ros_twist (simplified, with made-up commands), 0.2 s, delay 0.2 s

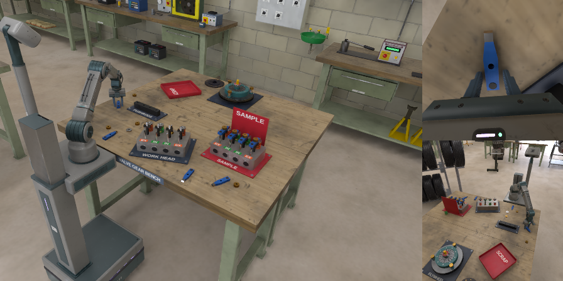R 604 307 978, 0 -1 -100, 74 -67 0, 40. Base. Camera -781 -1297 2050, 72 42 -55, 54 -84 6

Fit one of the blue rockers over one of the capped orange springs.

twist: {linear: {x: 0.002, y: -0.003, z: 0.001}, angular: {x: 0.00, y: 0.03, z: 0.00}}
gripper: {position: 0.013}
cmd_vel: {linear: {x: 0.000, y: 0.000}, angular: {z: 0.00}}
